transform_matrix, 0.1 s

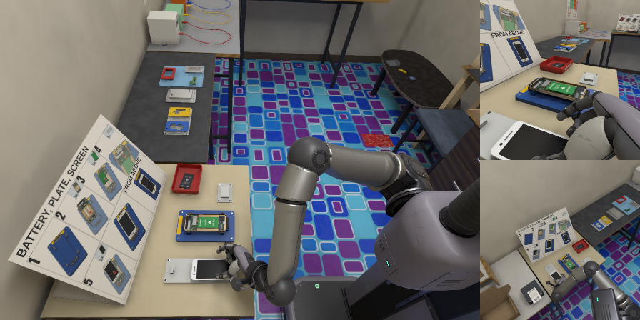R 525 -20 45, 72 -1 -69, -1 -100 0, 36, tips 13 6 104, 13 73 105, 5 36 63, -8 34 56. Base. Camera 507 259 802, -4 -65 -76, -100 2 4
matrix: 0.690 -0.006 0.724 0.525 -0.001 -1.000 -0.007 -0.020 0.724 0.004 -0.690 0.045; gripper: 0.036; thumb: 0.013 0.006 0.104; index: 0.013 0.073 0.105; middle: 0.005 0.036 0.063; ring: -0.008 0.034 0.056
base: 0.000 0.000 0.000

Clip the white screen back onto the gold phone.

matrix: 0.691 -0.005 0.723 0.521 -0.001 -1.000 -0.005 -0.013 0.723 0.003 -0.691 0.038; thumb: 0.013 0.007 0.104; index: 0.013 0.072 0.105; middle: 0.005 0.036 0.062
